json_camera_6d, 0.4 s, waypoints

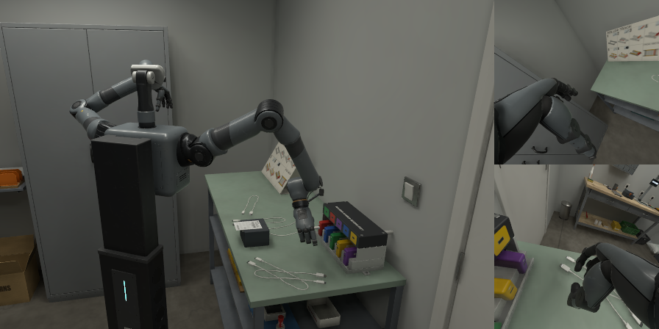R 252 299 1392, 26 90 34, -12 38 -92, 11, tips 17 27 108, 26 66 109, 6 44 75, -13 40 67. L -430 -294 1860, -1 95 30, -31 28 -91, 96, tips 17 13 122, 29 -106 123, 6 -107 125, -18 -107 121. Base. Camera 1668, 1 -95 -30
{"right": {"position": [0.252, 0.299, 1.392], "rotation": [0.959, -0.195, -0.204, -0.117, 0.382, -0.917], "gripper": 0.011, "thumb": [0.017, 0.027, 0.108], "index": [0.026, 0.066, 0.109], "middle": [0.006, 0.044, 0.075], "ring": [-0.013, 0.040, 0.067]}, "left": {"position": [-0.430, -0.294, 1.860], "rotation": [0.951, 0.103, -0.293, -0.310, 0.282, -0.908], "gripper": 0.096, "thumb": [0.017, 0.013, 0.122], "index": [0.029, -0.106, 0.123], "middle": [0.006, -0.107, 0.125], "ring": [-0.018, -0.107, 0.121]}, "base": [0.000, 0.000, 0.000]}

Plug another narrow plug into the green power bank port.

{"right": {"position": [0.261, 0.253, 1.476], "rotation": [0.880, -0.369, 0.299, 0.434, 0.373, -0.820], "gripper": 0.011, "thumb": [0.018, 0.026, 0.108], "index": [0.025, 0.066, 0.109], "middle": [0.006, 0.044, 0.074], "ring": [-0.013, 0.040, 0.067]}, "left": {"position": [-0.430, -0.295, 1.859], "rotation": [0.951, 0.102, -0.293, -0.310, 0.282, -0.908], "gripper": 0.096, "thumb": [0.017, 0.013, 0.122], "index": [0.029, -0.106, 0.123], "middle": [0.006, -0.107, 0.125], "ring": [-0.018, -0.107, 0.121]}, "base": [0.000, 0.000, 0.000]}
